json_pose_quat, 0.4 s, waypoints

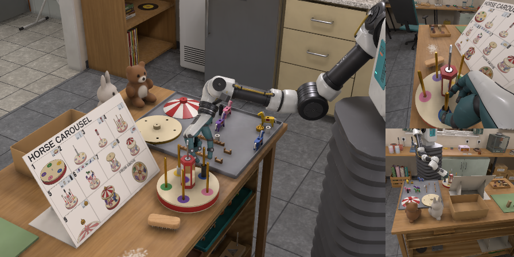R 525 -148 907, -25 45 -86, 88 48 -1, 17, tips 15 24 124, 15 70 126, 6 43 74, -10 40 66, -21 39 60. Base. Camera 542 1182 1860, 1 -84 -54, -100 -1 0
{"arm": {"position": [0.525, -0.148, 0.907], "rotation": [0.233, -0.495, -0.827, -0.133], "gripper": 0.017, "thumb": [0.015, 0.024, 0.124], "index": [0.015, 0.070, 0.126], "middle": [0.006, 0.043, 0.074], "ring": [-0.010, 0.040, 0.066], "little": [-0.021, 0.039, 0.060]}, "base": [0.000, 0.000, 0.000]}

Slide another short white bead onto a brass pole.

{"arm": {"position": [0.525, -0.159, 0.978], "rotation": [0.230, -0.512, -0.816, -0.138]}}
